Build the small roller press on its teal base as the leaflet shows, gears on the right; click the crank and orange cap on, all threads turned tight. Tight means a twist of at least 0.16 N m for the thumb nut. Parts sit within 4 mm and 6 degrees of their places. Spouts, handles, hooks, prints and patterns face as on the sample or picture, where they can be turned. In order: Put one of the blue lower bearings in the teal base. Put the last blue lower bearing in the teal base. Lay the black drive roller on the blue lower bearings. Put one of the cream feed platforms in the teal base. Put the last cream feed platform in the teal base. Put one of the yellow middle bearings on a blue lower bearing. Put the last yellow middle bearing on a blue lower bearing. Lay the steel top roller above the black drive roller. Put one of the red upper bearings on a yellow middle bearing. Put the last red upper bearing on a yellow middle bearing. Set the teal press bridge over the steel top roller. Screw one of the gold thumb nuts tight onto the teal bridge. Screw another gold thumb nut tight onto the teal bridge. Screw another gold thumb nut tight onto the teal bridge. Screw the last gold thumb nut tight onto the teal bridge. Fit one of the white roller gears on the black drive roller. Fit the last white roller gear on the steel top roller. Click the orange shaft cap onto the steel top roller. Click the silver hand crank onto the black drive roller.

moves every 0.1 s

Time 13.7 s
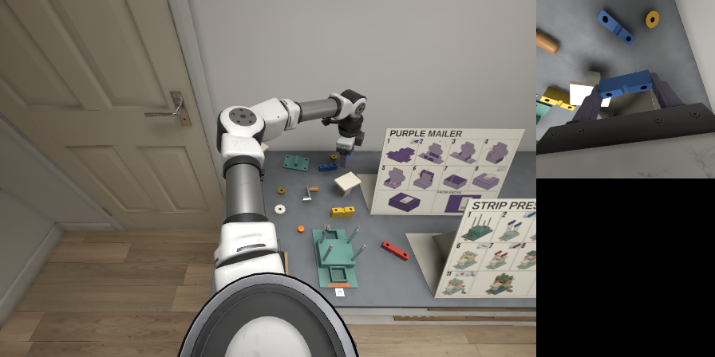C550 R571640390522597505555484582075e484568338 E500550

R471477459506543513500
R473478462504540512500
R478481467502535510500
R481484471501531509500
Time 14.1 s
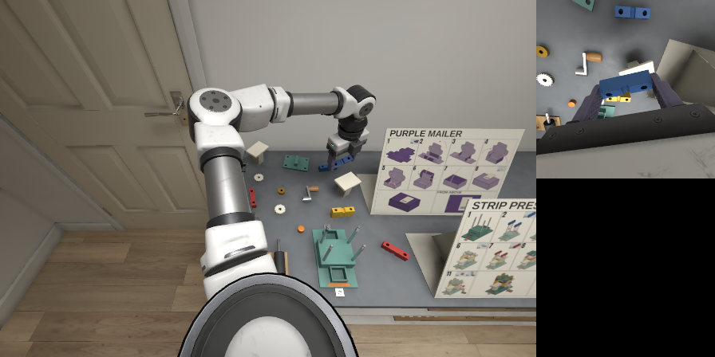C550 R560631374508600504592492537075e475558334 E500550

R482486468500534510500
R483485462499538511500e492487494
R488487457498540512500
R493492456496540512500
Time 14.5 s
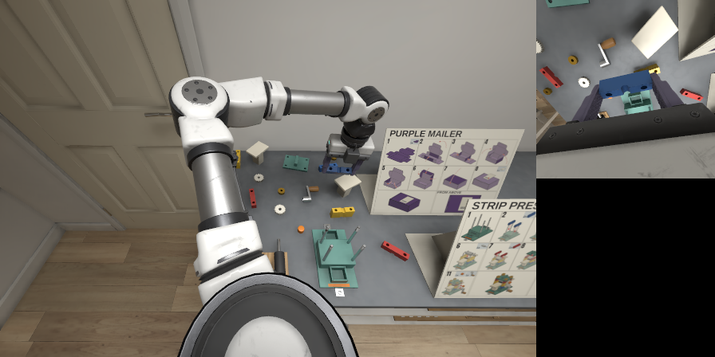C550 R553625359494600503599507485075e471552331 E500550

R499497461495535510500
R503500465495530508500
R507502462493531509500
R509503456491534510500
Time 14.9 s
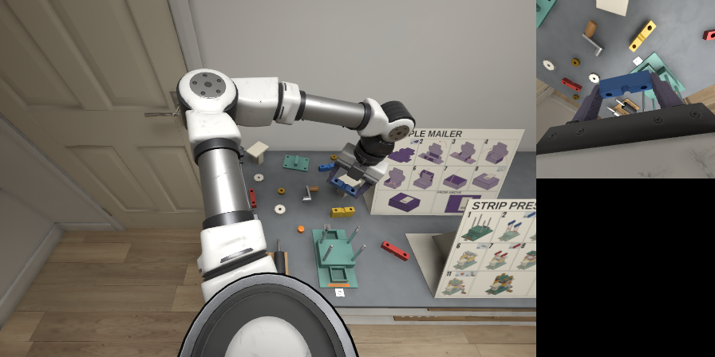C550 R553625342481598502578516439075e477550332 E500550

R510503450489538511500
R509503448487541511500
R509503449486540511500
R509503454486536510500
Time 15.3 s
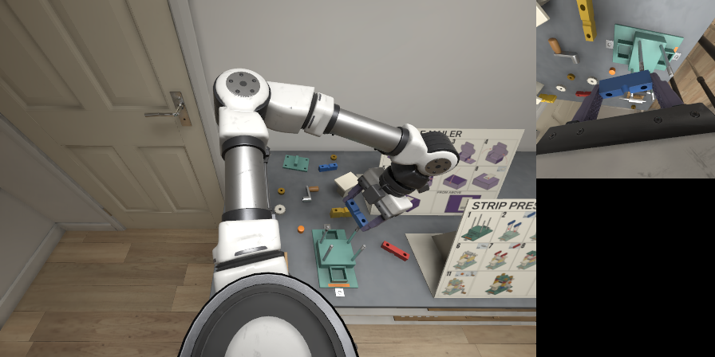C550 R557626321466594501529511405075e490552335 E500550

R507502464489528508500
R504501475492519505500
R502500486495510503500
hold
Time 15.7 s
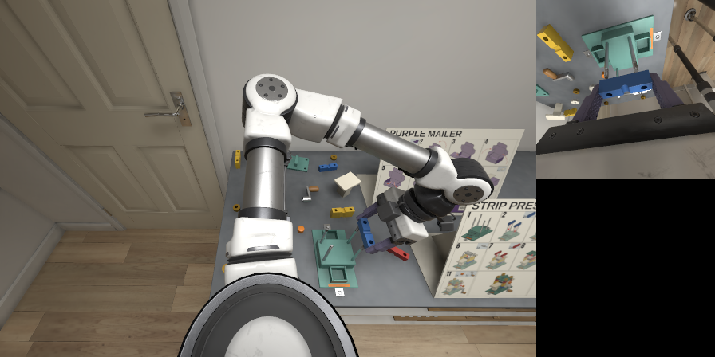C550 R559627310458591501498500400075e500554336 E500550

hold
hold
R499501501
R498503503
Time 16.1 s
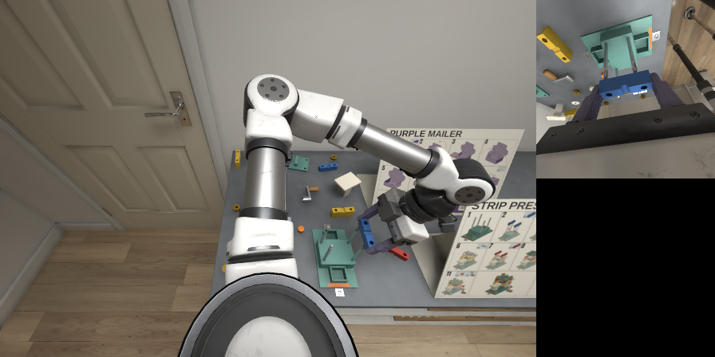C550 R559627310458591501498500400075e500554337 E500550

R498504504
R498504504501499499500
R498504503
R498504502
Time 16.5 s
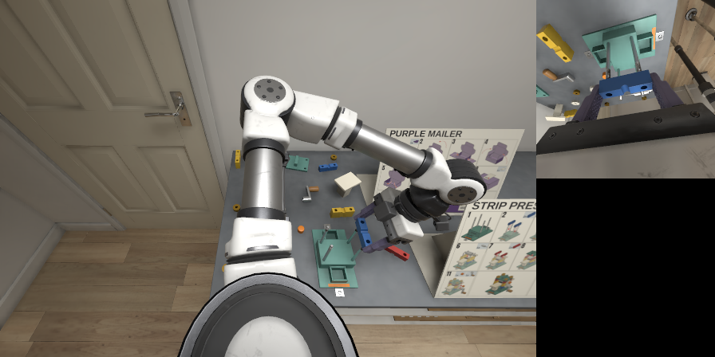C550 R558629311458591501498500400075e499555337 E500550

R498505502
R499505501
R500505500
R500508500500500501500
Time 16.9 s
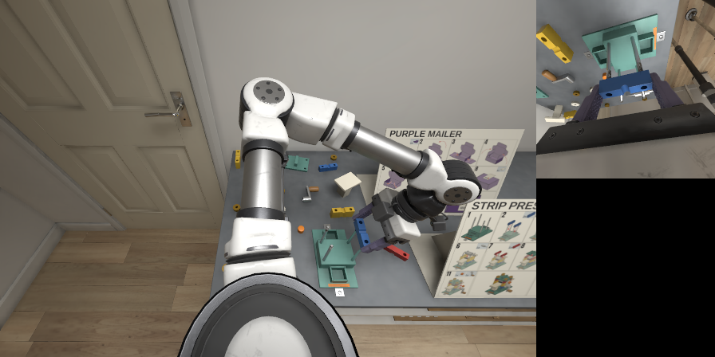C550 R558630312458591501498500400075e499556337 E500550

R500500500500500500500
hold
R499500500
R499500499
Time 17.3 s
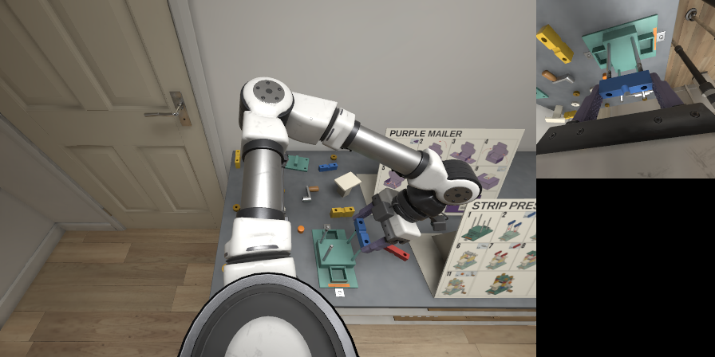C550 R558630312458591500498500400075e498556337 E500550

hold
hold
R500496500501500500500
R500493500
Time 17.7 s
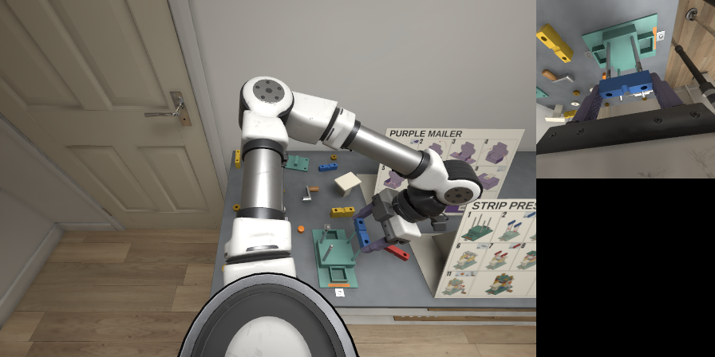C550 R558629311458591501498501400075e498555337 E500550

R500494500
hold
hold
hold
R501501500
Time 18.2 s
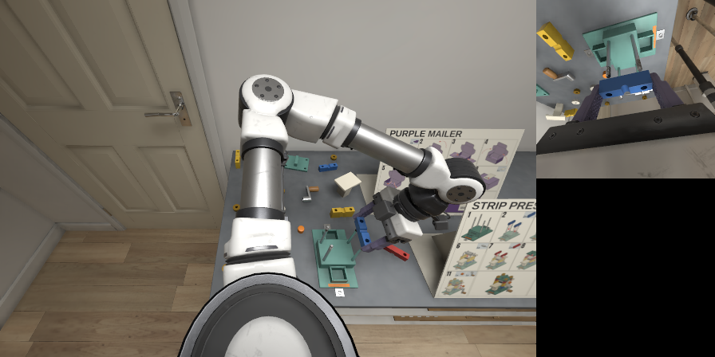C550 R558628311458591501498501400075e498554336 E500550

R502503500
R503504500499501500500
R502505500
R501506500
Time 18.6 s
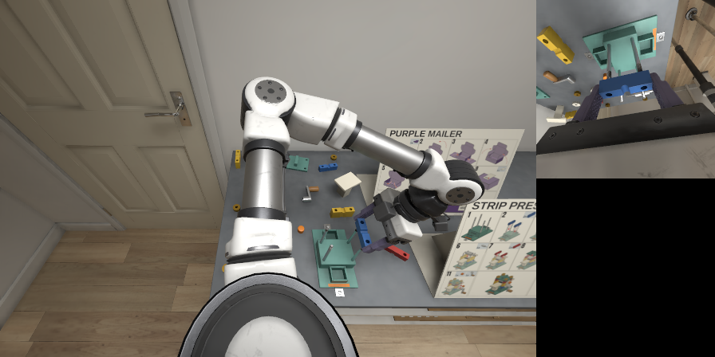C550 R559630311458591501497500400075e499556337 E500550

R500506500
R500505500499500501500
R501505500498500502500
R501505500498500502500
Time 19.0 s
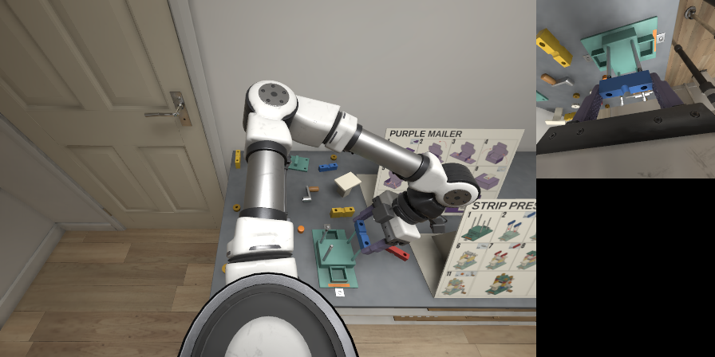C550 R559632311457590499498498400075e500557337 E500550

R501505501498500502500
R501505501498500502500
R501506501
R501506501
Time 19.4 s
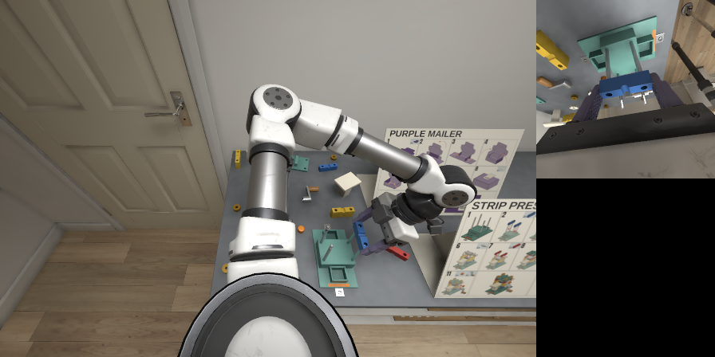C550 R559634312454589497498496400075e502559338 E500550

R501506501
R501506501
R501506501
R501505501
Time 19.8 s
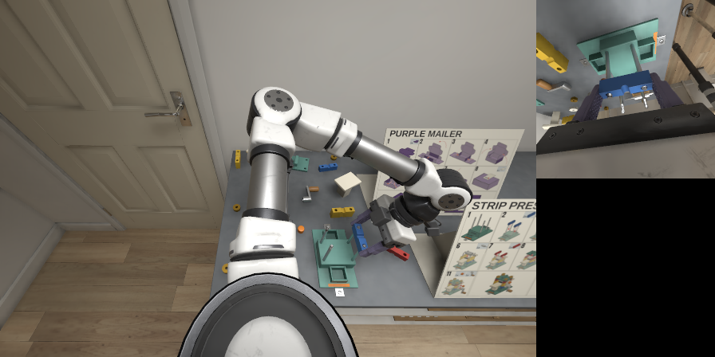C550 R559637311455589497498496400075e502560338 E500550

hold
hold
R501501501
R502509501502500497500
R502518501505501495500
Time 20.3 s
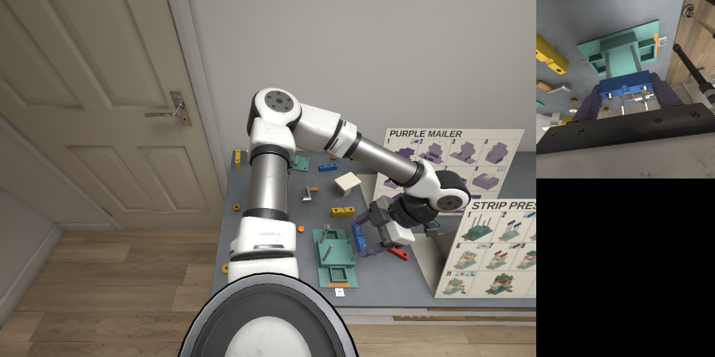C550 R559639311456590498498497400075e502561338 E500550

R502525501504501496500
R502528501
R502529501500500499500
R501526501
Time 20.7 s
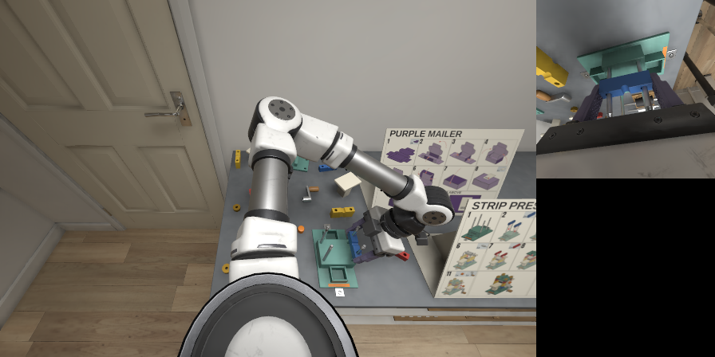C550 R559650311458591501498500400075e503566339 E500550

R501519501
R502512501
R502506501
hold
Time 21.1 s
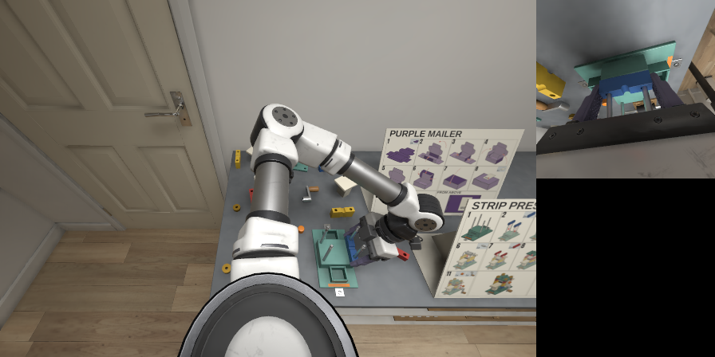C550 R559655311458591501498500400075e504570339 E500550

hold
R500500500500500500500
hold
hold
hold
R500500500500500500513
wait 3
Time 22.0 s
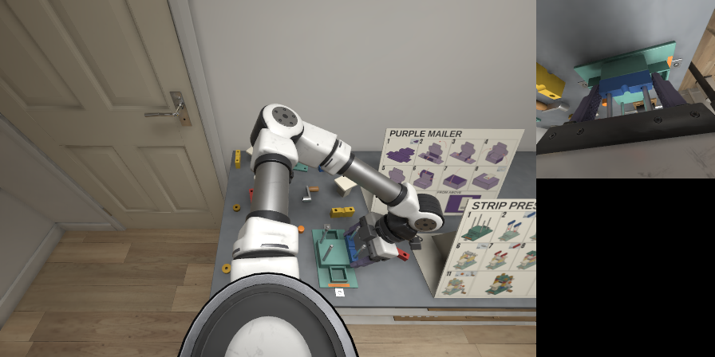C550 R559655311458591501498500400080e504570339 E500550

hold
hold
R506490501500500499500
R511479501
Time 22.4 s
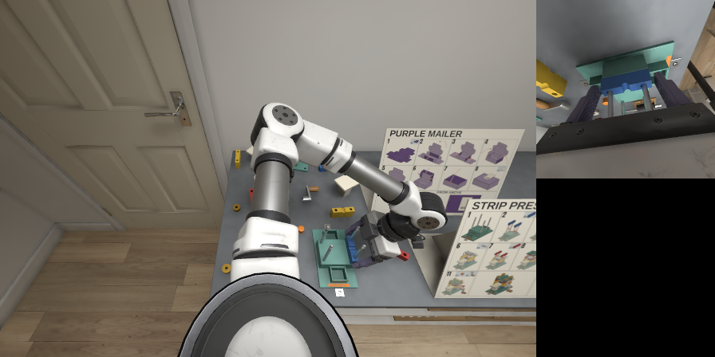C550 R560653312459591501498500400088e504569339 E500550

R512468500
R509460500
R504453500
R499450503501499499506
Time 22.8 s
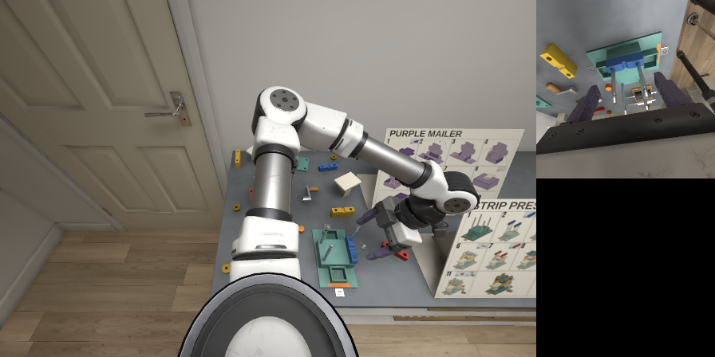C550 R563635312459591501498500400088e504560338 E500550

R492457516505492497500
R484468531510485496500
R477481543513479494500
R475489550515476493500
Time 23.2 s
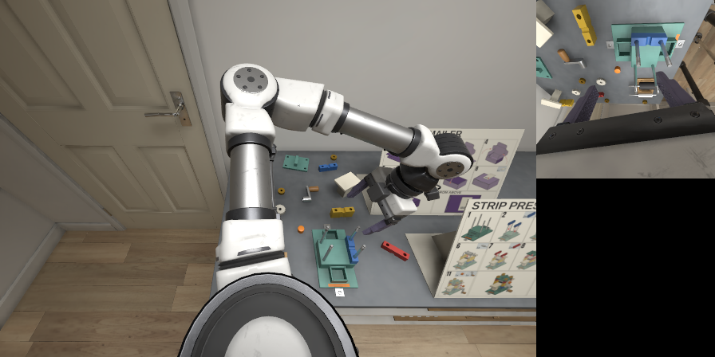C550 R556623326466594506522514403094e492549335 E500550

R474494553516475492500
R477497554516474491500
R482501556516473490500e471500493
R488506558516472489500e480505496
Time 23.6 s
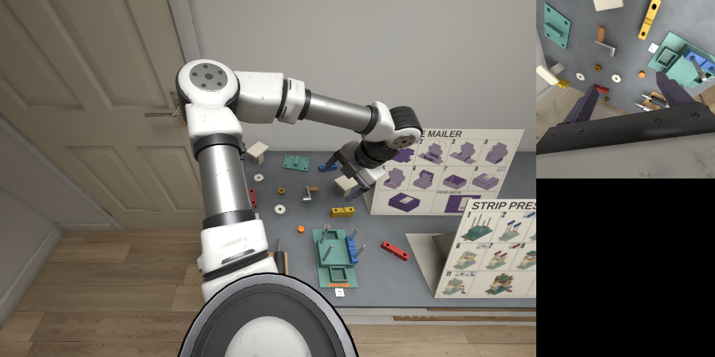C550 R548622349474595516559529425094e476546331 E500550

R496513557516471488500e490512501
R503518556515471487500
R511524554514472487500
R517527551513473486500
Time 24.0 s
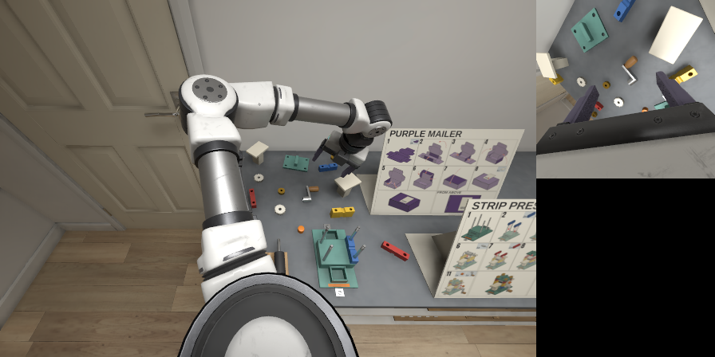C550 R549630372483595527589527463094e474552332 E500550

R521530548512474486500
R523531546512475486500
R524530544511477486500
R523528540510478487500
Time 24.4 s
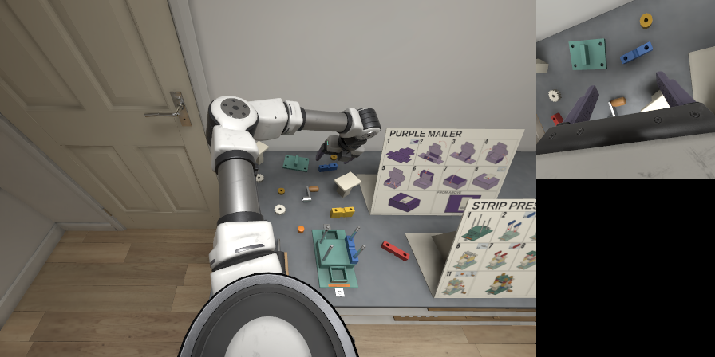C550 R557641390489593536599513497094e482564337 E500550

R518523532509482489500
R514517523507488492500
R508509512504494496500
hold
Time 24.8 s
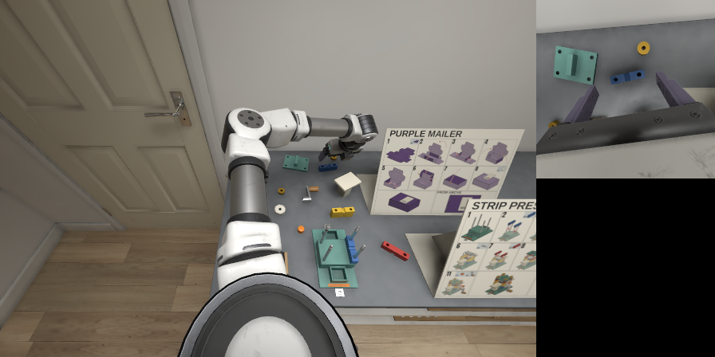C550 R563649400492590543598500517094e488571339 E500550

hold
hold
R500509501499500500500
R500517503
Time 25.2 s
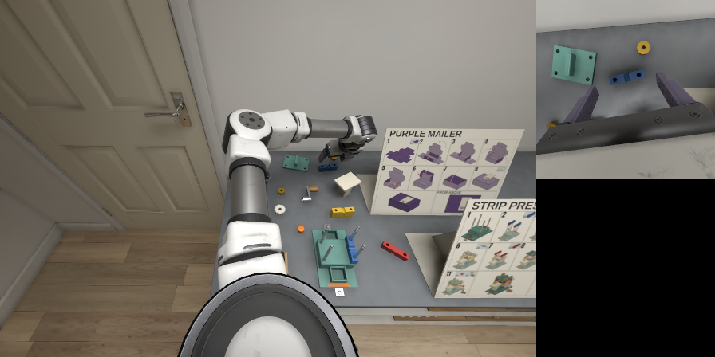C550 R563651401492590542598501517094e489572339 E500550

R499523504499500499500
R499524505
R499524505
R499522505
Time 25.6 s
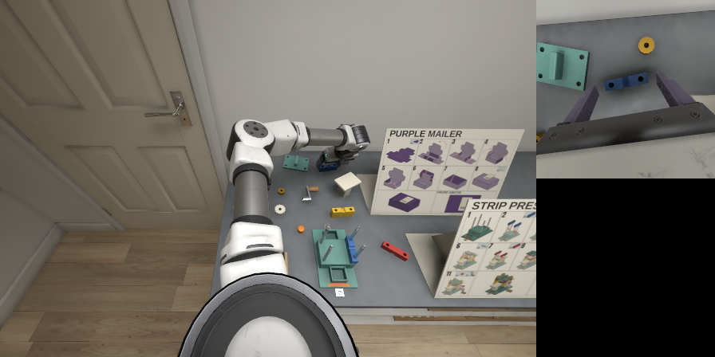C550 R562661403493591541598500517094e490578339 E500550

R499520504
R499517504
R500510502
R500504501
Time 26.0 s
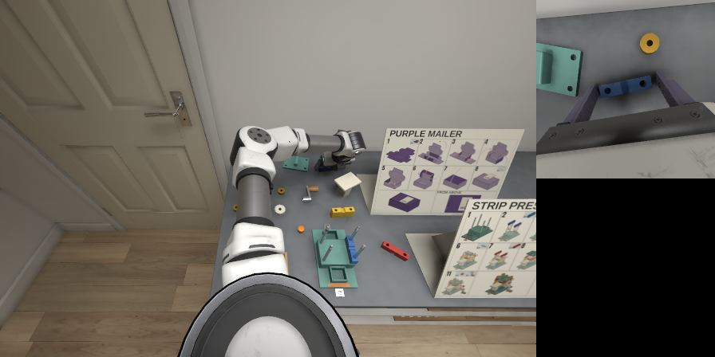C550 R562667404493591542599500517094e492583339 E500550

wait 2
R500500500500500500460
R500499500500500500460
R500499500500500500460
hold
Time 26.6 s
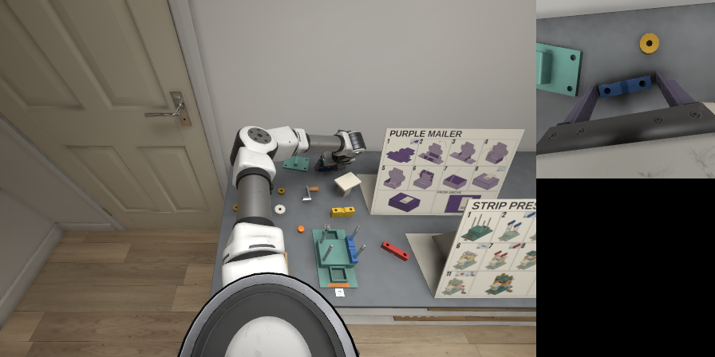C550 R562667404493591542599500517094e492583339 E500550

hold
R500500500500500500460
R500500500500500500490
R500500500500500500490
R500500500500500500490
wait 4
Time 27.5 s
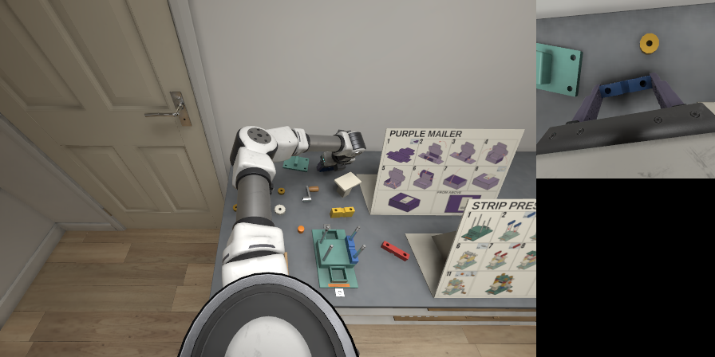C550 R562667404493591542599500517075e492583339 E500550

R500491498
R500481495
R498470492
R495465489
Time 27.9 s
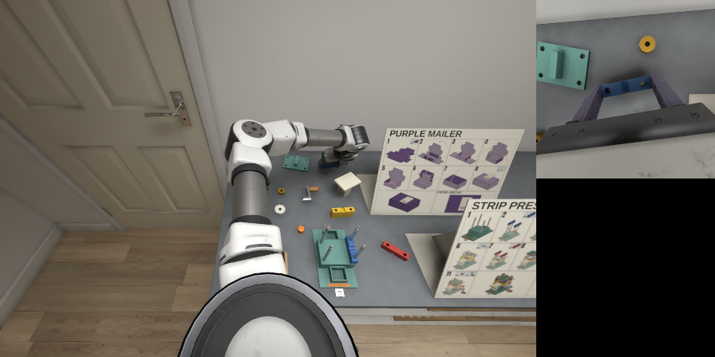C550 R562658401493591542599500517075e489578339 E500550

R483466485
R472471480
R465475476
R467477472
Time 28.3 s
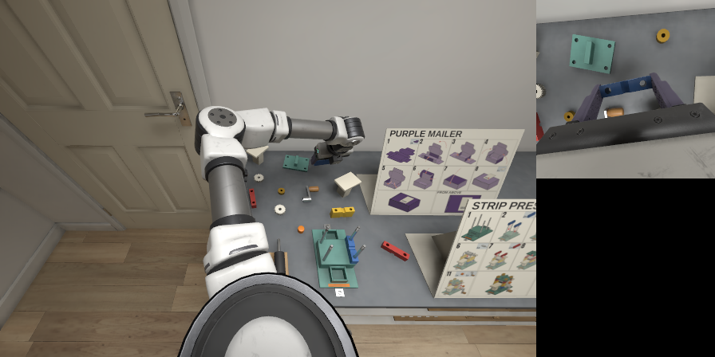C550 R550645393493590542599499517075e476569336 E500550

R487476469
R510474467
R527477470
R534482476
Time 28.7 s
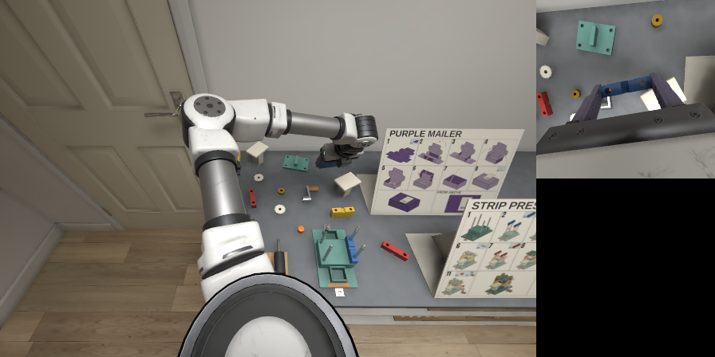C550 R555635380493591542599499517075e472561334 E500550

R531487483
R522491488
R511495493
hold
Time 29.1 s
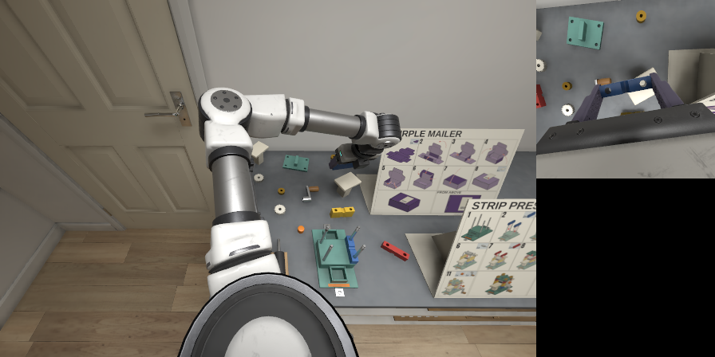C550 R562632375493591542598500517075e480559335 E500550

hold
hold
B500501500
B500505500
B500510500
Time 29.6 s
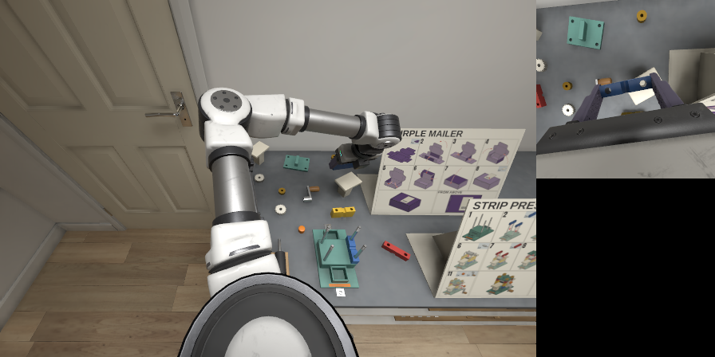C550 R562632375493591542599500517075e480559335 E500550

B500516500
B500522500
B500526499
B501530499
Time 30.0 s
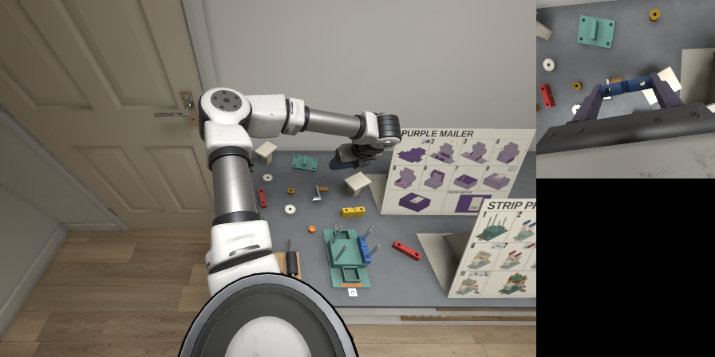C550 R562632376493591542599500517075e481559335 E500550

B501534500
B501538500
B500540499
R500499500 B500542499
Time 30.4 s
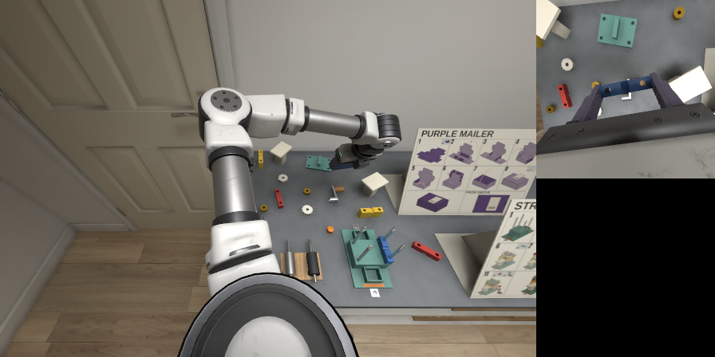C550 R562632376493591542599500517075e482559335 E500550

B500543499
B501543500
B501543500
B500542500
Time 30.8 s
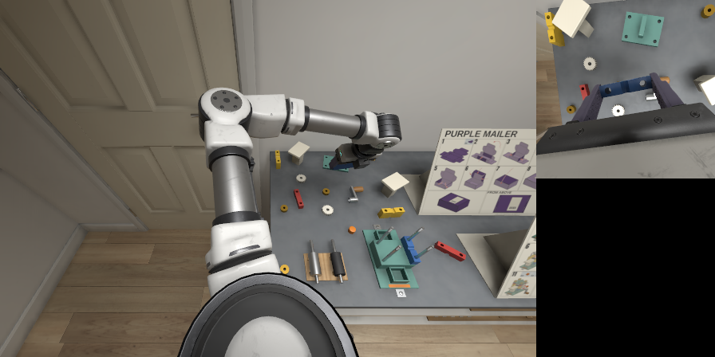C550 R562632376493591542599500517075e482559335 E500550

B500540499
B500538499
B501535499
B501531500
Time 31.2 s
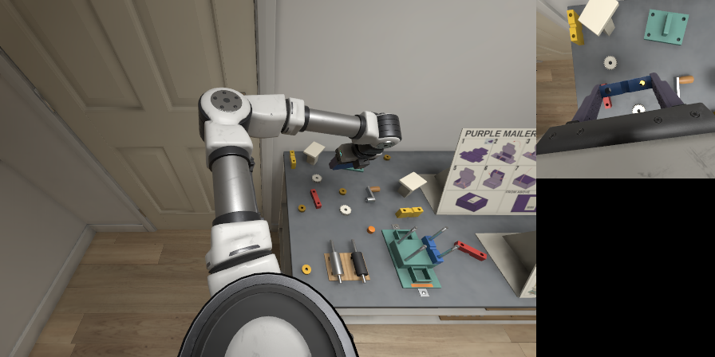C550 R562632376493591542599499517075e482559335 E500550

B500527500
B500522500
B500517499
B500512500
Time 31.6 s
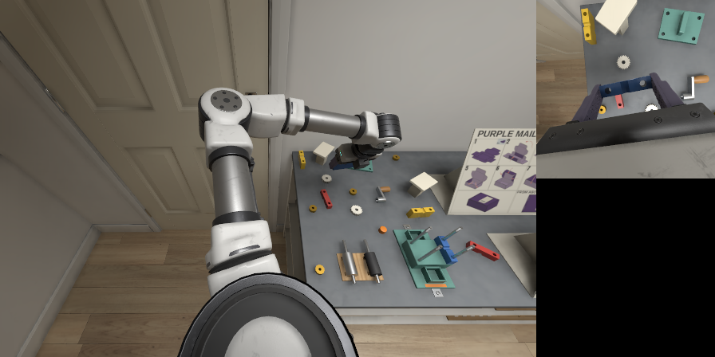C550 R563632376493591542599499517075e480560336 E500550

B500507500
hold
hold
hold
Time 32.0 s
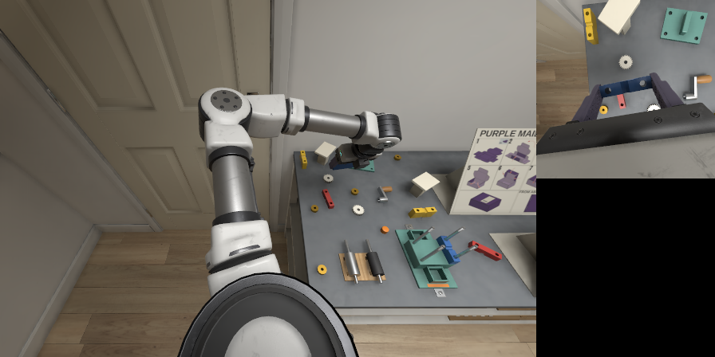C550 R562632376493591542599500517075e480559335 E500550

hold
hold
R507499490499508500500
R515498478497517501500
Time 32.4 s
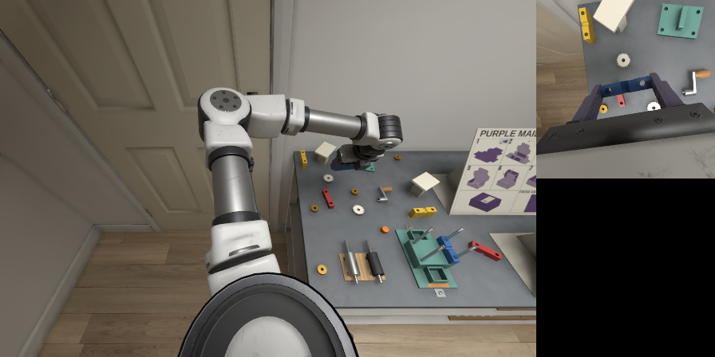C550 R564632373496591541600500509075e479559335 E500550

R524497465495527502500
R530496456494534502500
R534495450494538501500
R535495447495540501500
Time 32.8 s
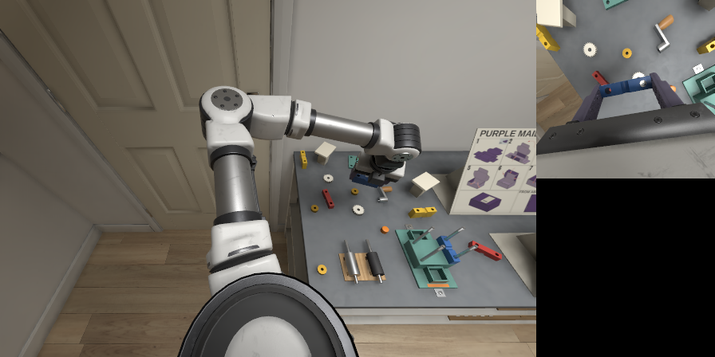C550 R577630354512594532592501460075e481559336 E500550

R536495446496541500500
R536495446498541499500
R536494447499541497500
R535494447501541495500
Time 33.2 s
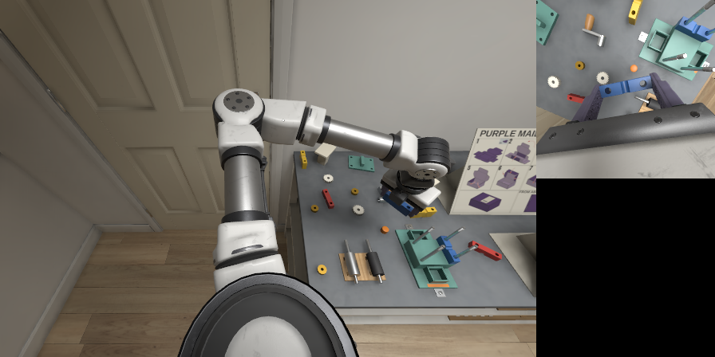C550 R592628331529594517553499415075e486561337 E500550

R534494448502540494500
R532495452502537495500
R526496462501530496500
R518497472501521496500
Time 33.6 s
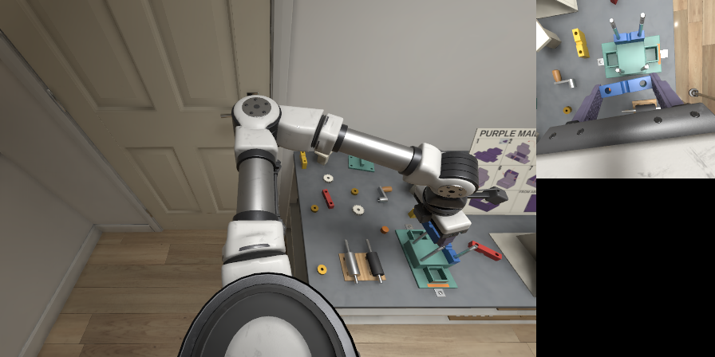C550 R604626313541591502506499400075e494565338 E500550

R509498485501511497500
R502499495500504499500
hold
R500500501
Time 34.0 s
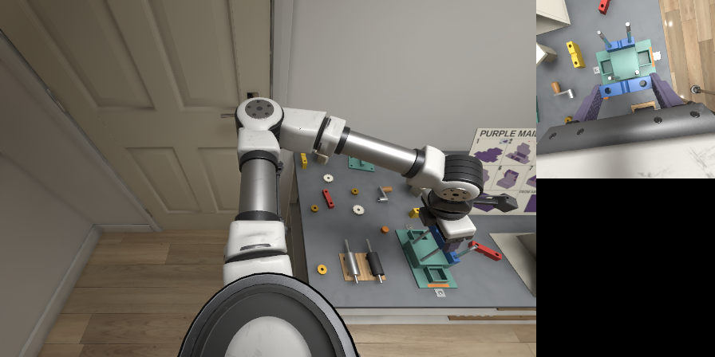C550 R606625310542591499499499400075e496566339 E500550

hold
R502501501
R504502501
R505503501
